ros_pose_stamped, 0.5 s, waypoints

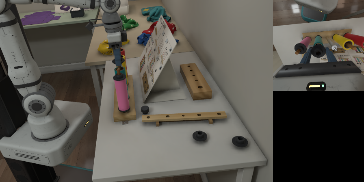R 366 150 220, 1 0 -100, -35 94 0, 49. Camera 734 -673 623, -30 80 -53, 95 29 -9
pose: {position: {x: 0.3663, y: 0.1496, z: 0.2200}, orientation: {x: -0.176, y: 0.984, z: -0.001, w: 0.003}}
gripper: {position: 0.0490}

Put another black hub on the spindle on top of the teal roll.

pose: {position: {x: 0.3658, y: 0.1492, z: 0.1874}, orientation: {x: -0.176, y: 0.984, z: -0.001, w: 0.003}}
gripper: {position: 0.0432}
